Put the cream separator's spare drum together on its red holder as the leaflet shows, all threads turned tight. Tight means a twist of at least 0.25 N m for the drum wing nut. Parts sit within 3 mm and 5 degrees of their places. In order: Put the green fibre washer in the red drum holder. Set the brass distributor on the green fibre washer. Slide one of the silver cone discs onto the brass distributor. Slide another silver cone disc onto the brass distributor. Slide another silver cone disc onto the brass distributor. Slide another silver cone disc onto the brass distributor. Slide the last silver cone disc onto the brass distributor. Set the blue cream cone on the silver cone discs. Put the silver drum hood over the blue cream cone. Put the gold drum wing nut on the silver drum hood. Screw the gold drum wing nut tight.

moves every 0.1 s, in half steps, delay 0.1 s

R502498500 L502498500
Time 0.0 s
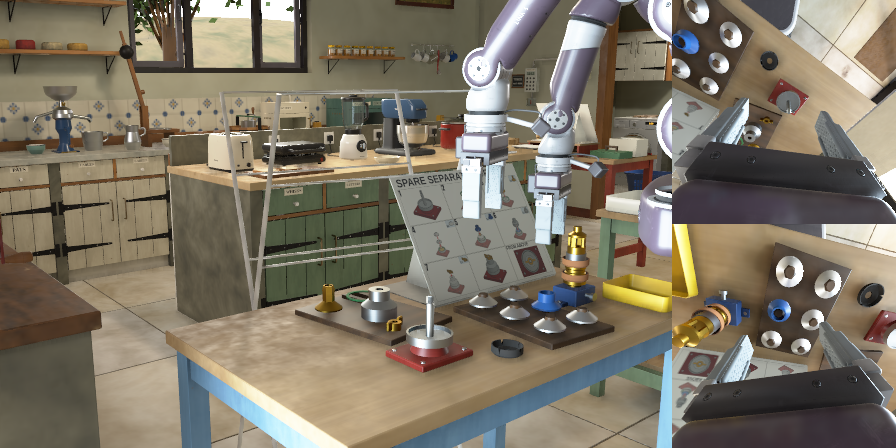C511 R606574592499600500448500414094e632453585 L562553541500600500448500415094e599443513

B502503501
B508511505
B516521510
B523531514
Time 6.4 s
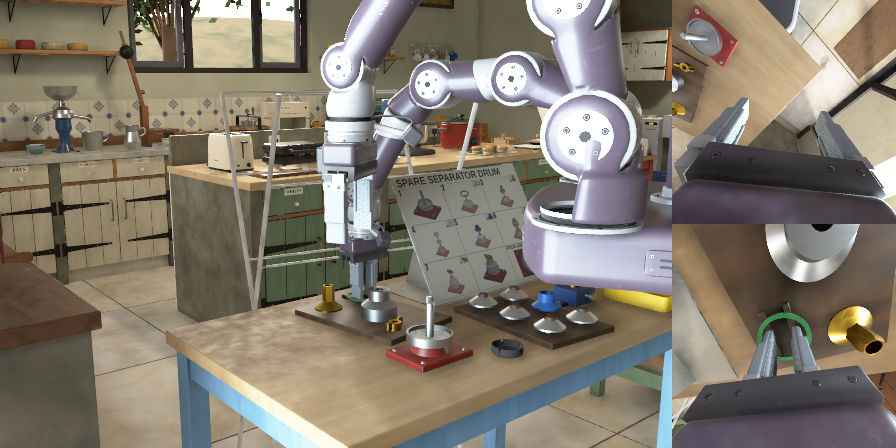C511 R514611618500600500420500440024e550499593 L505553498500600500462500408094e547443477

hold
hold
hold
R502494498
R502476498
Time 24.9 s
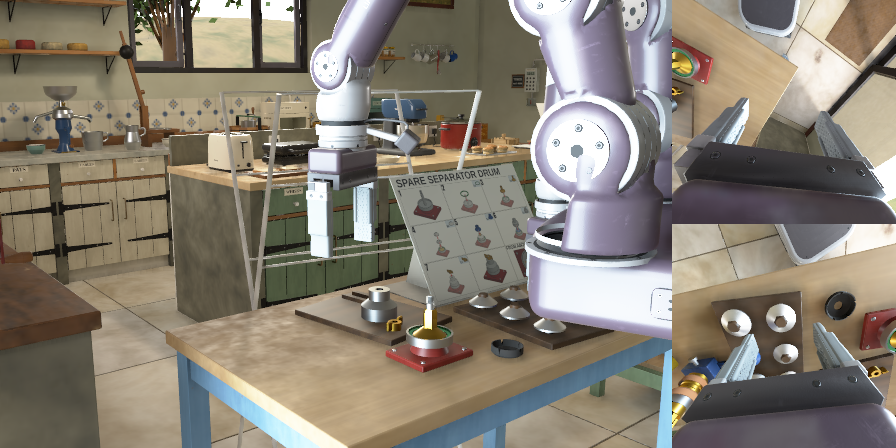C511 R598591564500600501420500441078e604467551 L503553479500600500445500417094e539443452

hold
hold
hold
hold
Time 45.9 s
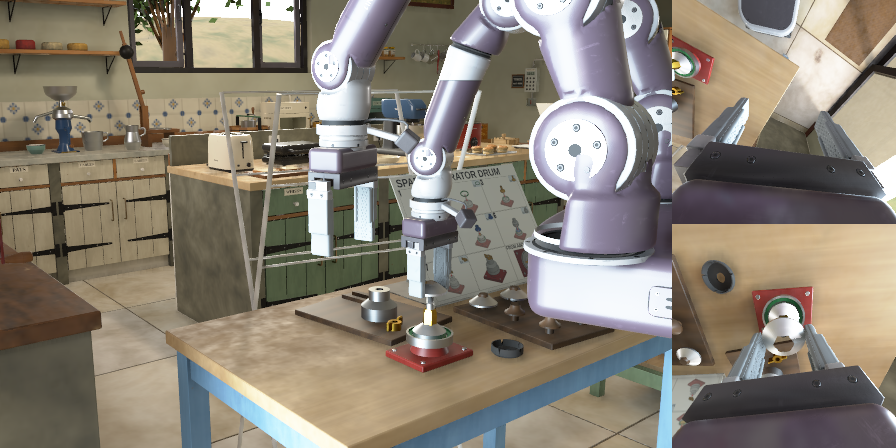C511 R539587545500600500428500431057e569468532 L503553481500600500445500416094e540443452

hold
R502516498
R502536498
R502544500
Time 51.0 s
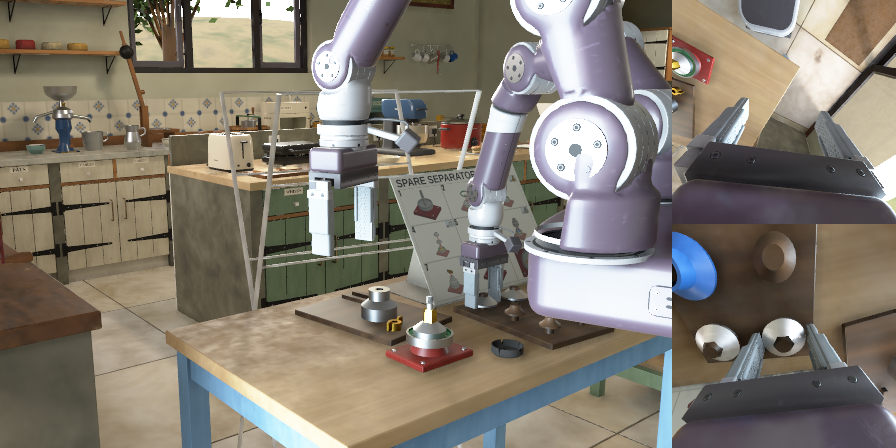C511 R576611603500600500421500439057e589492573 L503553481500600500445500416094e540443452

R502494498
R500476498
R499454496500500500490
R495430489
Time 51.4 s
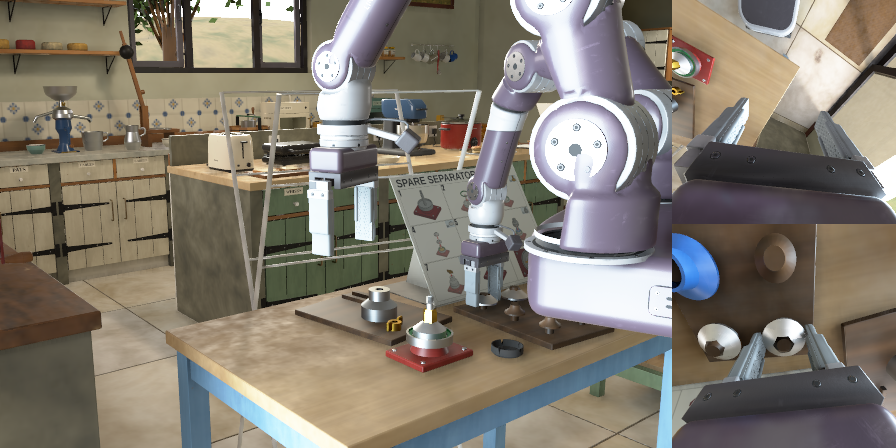C511 R576609603500600500421500439057e590491572 L503553481500600500445500416094e540443452

R487416476
R474424455500498500500
R461440433500496500500
R453462418498496500500
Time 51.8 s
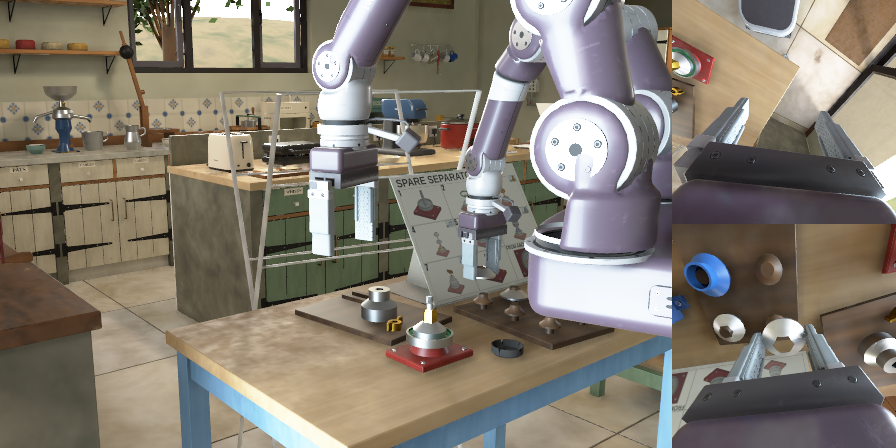C511 R573593598500600501421500439057e589477565 L503553481500600500445500416094e540443452

R448478413498496500500
R448486411498496500500
R447488409498496500500e469488443 Le500498500
R447490409498496500500
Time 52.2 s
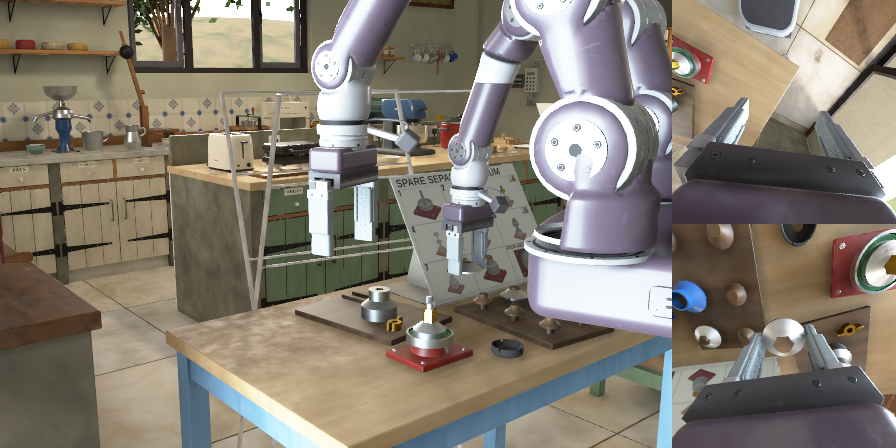C511 R561587580500600501423500436057e583469553 L503553481500600500445500416094e540443452

R447488409498496500500
R447488409498496500500
R449490411498496500500
R451492417498496502500
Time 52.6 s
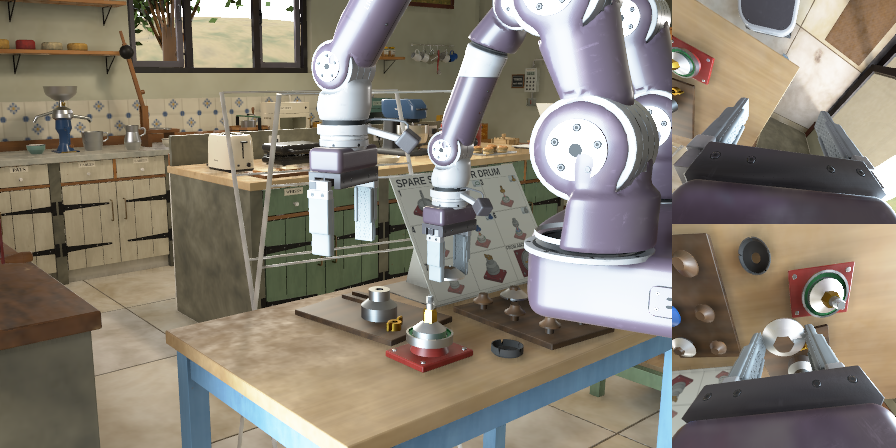C511 R549585561500600501425501434057e576467541 L503553481500600500445500416094e540443452

R457496428498496502500
R473510453
R489520476
R498516492
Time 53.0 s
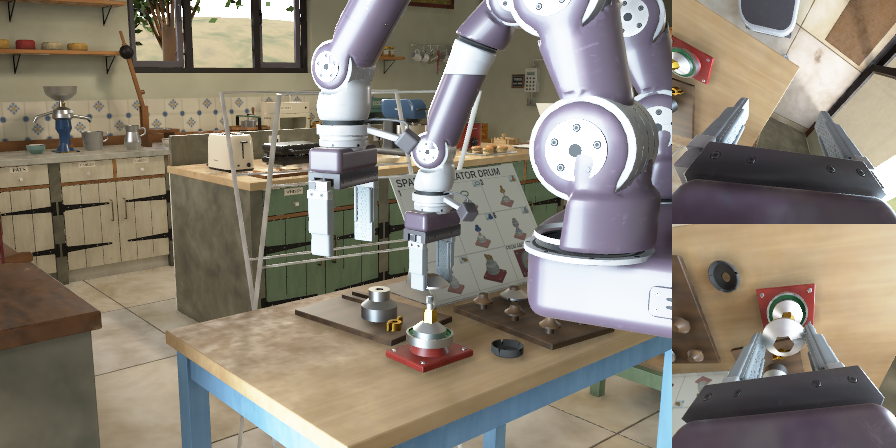C511 R540585546500600501426500432057e571467532 L503553480500600500445500416094e540443452

R502506498
hold
hold
R502514498
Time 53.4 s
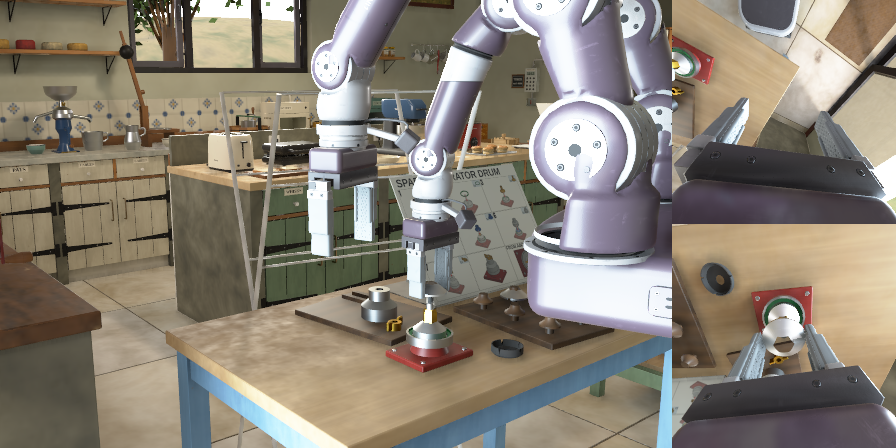C511 R540587545499600500426499432057e570469532 L503553481500600500445500416094e540443452

R502534500
R502542500
R502542500
R502540500
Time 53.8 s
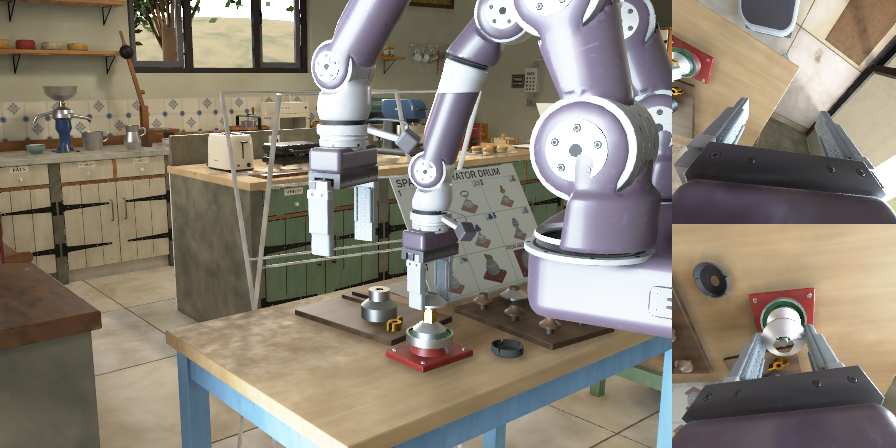C511 R540595545500600500426500432057e566475534 L503553481500600500445500416094e540443452

R502536500
R502528500
R502518498
R502508498
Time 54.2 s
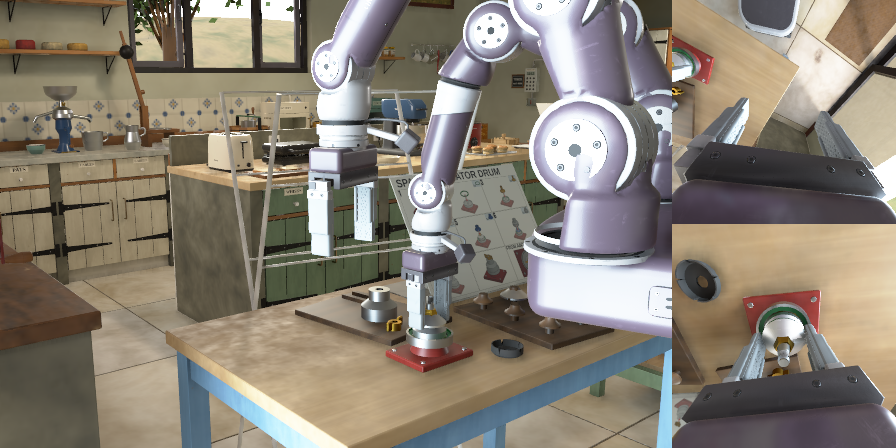C511 R540602545499600500426500432057e563481535 L503553481500600500445500416094e540443452

R502502500500500500511
hold
hold
hold
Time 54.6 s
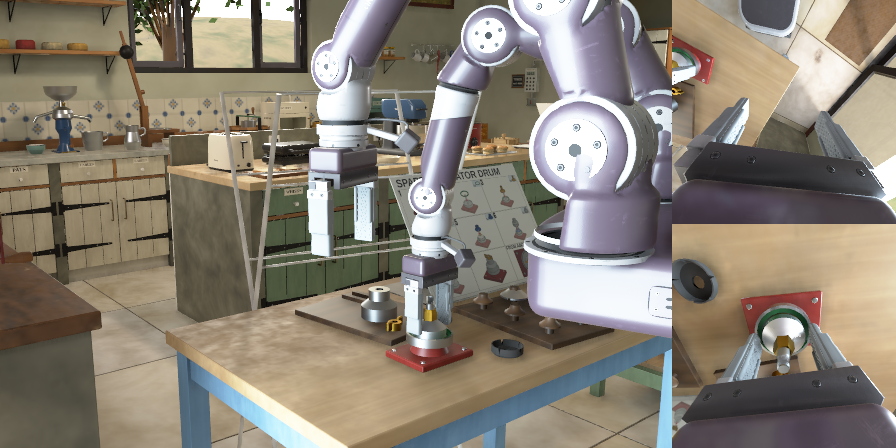C511 R540603545499600500426500432068e563481535 L503553481500600500445500416094e540443452

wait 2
R502474500
R502448500
R504424501
R510412510500498500510
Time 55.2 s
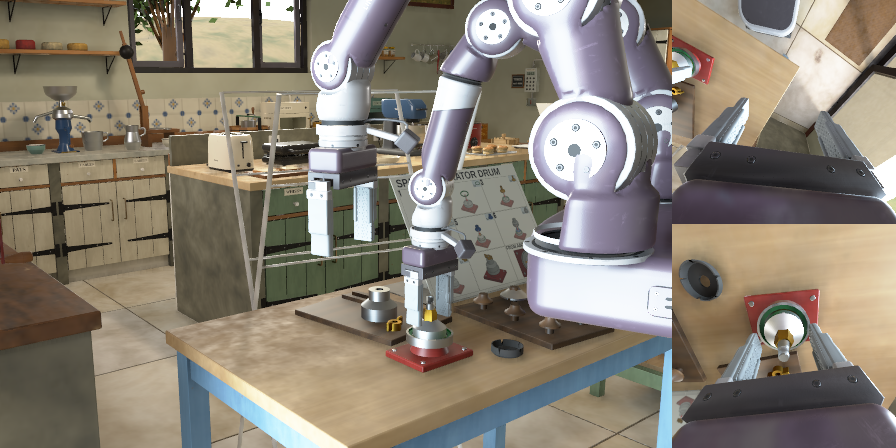C511 R540598545499600500426499432068e565476534 L503553481500600500445500416094e540443452

R533438540500494500500
R554476568500492498500
R566500584500492498500
R569510587500492500500
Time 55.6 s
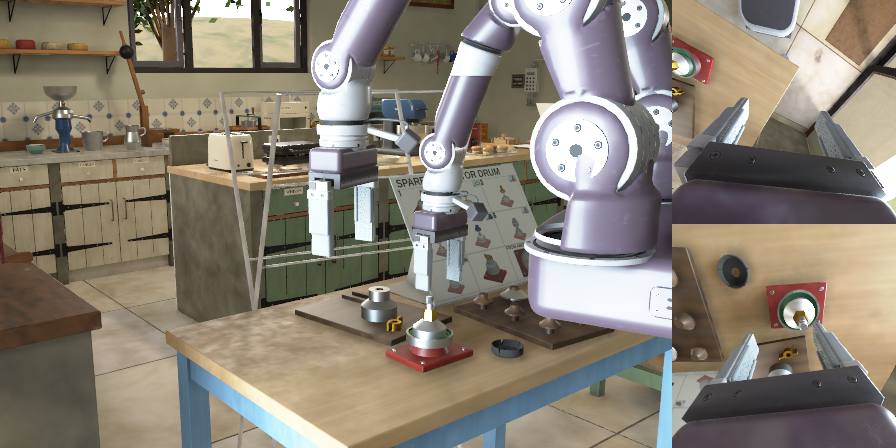C511 R548585556499600500429499429078e576467540 L503553480500600500445500416094e540443452

R570512585500492500500
R570512583502490500500
R570512585502490500500
R568512585502492498500
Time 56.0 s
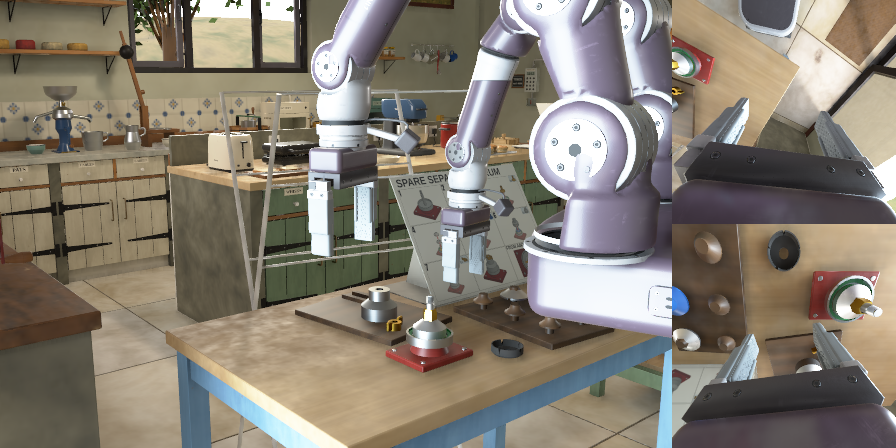C511 R563588574499600499435498424078e585469552 L503553481500600500445500416094e540443452

R568512585502492498500
R568514585502490500500
R568514585502490500500
R570512585504492499500
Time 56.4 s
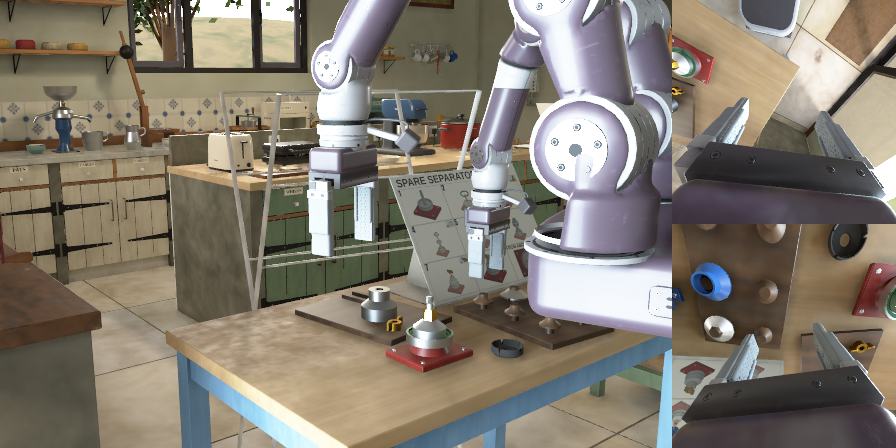C511 R578591593499600499440498420078e594474564 L503553481500600500445500416094e540443452

R570514585504492499500
R565518582502492500500
R550538561502494500500
R533560538502496500500
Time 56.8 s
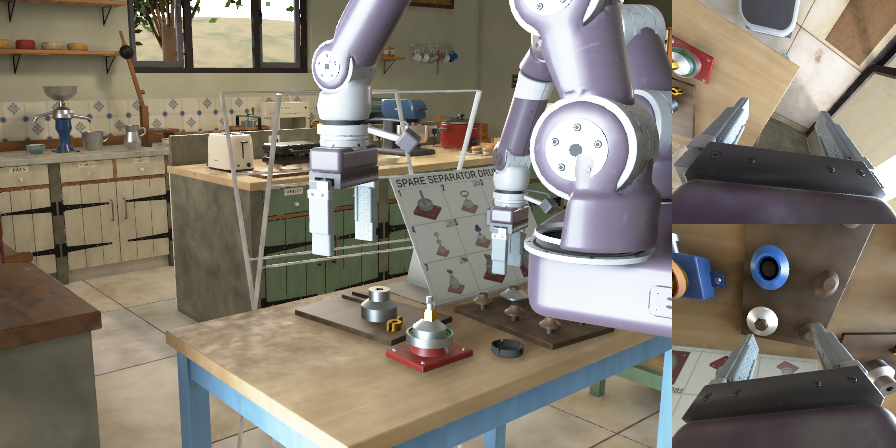C511 R590594609499600499444499417078e601480571 L503553481500600500445500416094e540443452

R516564517
R505556503
R502542498
R502526498
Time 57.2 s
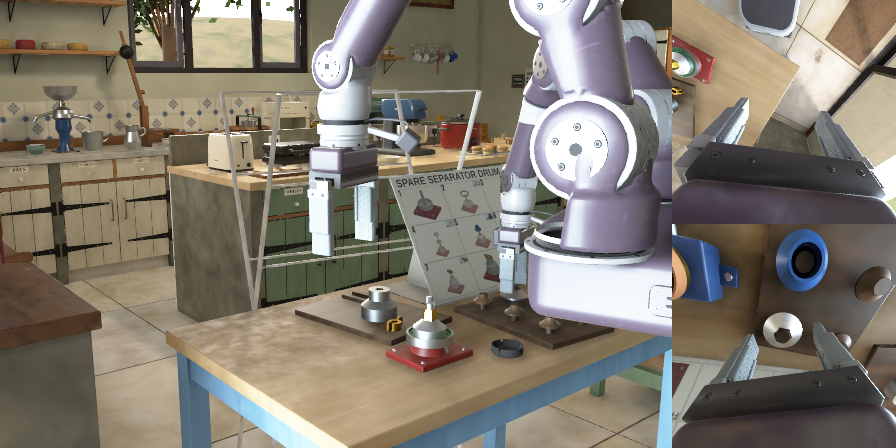C511 R595607615499600499446499416078e603492578 L503553481500600500445500416094e540443452

R502512498
hold
hold
hold
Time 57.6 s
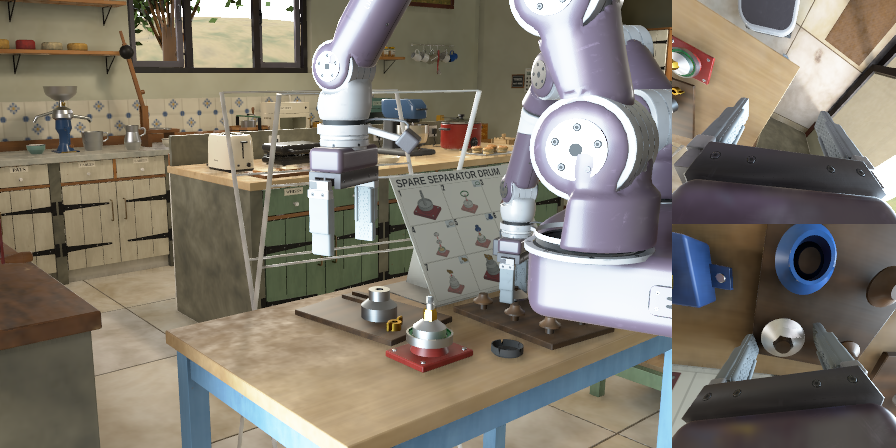C511 R595611615499600500446499416078e603495578 L503553481500600500445500416094e540443452

R502496500
R502496500500500500472
R502496500
hold
hold
